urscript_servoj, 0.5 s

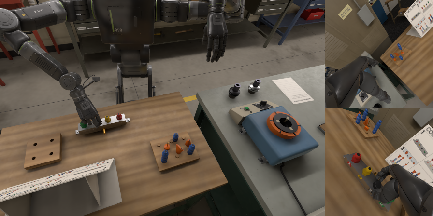R joints 99 44 -131 110 -136 29 -119, 453 -158 898, -1 -1 -100, 83 56 -1, 35, tips 15 22 124, 24 71 125, 7 72 125, -10 40 66, -21 39 60. L joints 102 86 -62 128 90 -93 41, 334 350 1224, 0 0 -100, -100 0 0, 96, tips 15 12 123, 21 -106 124, 4 -106 125, -13 -107 122, -28 -104 102. Torso joints 363. Base. Camera 967 97 1640, -62 9 -78, 7 100 6
servoj([1.7350, 0.7765, -2.2925, 1.9202, -2.3687, 0.5024, -2.0691]) # right
rq_move(163) # right
set_thumb([0.015, 0.022, 0.124]) # right
set_index([0.024, 0.071, 0.125]) # right
set_middle([0.007, 0.072, 0.125]) # right
set_ring([-0.010, 0.040, 0.066]) # right
set_little([-0.021, 0.039, 0.060]) # right
servoj([1.7823, 1.5051, -1.0869, 2.2294, 1.5784, -1.6250, 0.7174]) # left
rq_move(0) # left
set_thumb([0.015, 0.012, 0.123]) # left
set_index([0.021, -0.106, 0.124]) # left
set_middle([0.004, -0.106, 0.125]) # left
set_ring([-0.013, -0.107, 0.122]) # left
set_little([-0.028, -0.104, 0.102]) # left
set_torso([0.363])
set_base([0.000, 0.000, 0.0000])

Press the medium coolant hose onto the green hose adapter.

servoj([1.8081, 0.7498, -2.3910, 1.8655, -2.1604, 0.3124, -2.3581]) # right
rq_move(164) # right
set_ring([-0.010, 0.040, 0.065]) # right
servoj([1.7874, 1.5003, -1.0828, 2.2249, 1.5820, -1.6332, 0.7172]) # left
set_torso([0.360])
